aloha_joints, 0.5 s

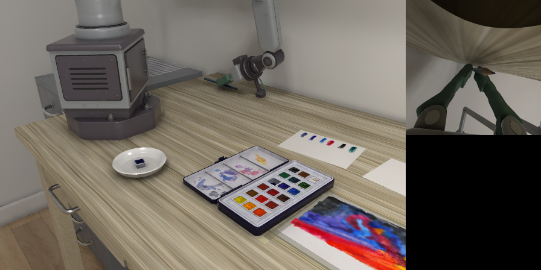R joints -18 84 84 57 67 12, 269 263 772, -63 61 -48, -70 -71 1, 6. Camera 295 -799 1098, -8 90 -43, 100 8 -3
[-0.313, 1.460, 1.465, 0.994, 1.176, 0.216, 0.06]

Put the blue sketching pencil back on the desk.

[-0.317, 1.466, 1.464, 0.997, 1.164, 0.214, 0.26]
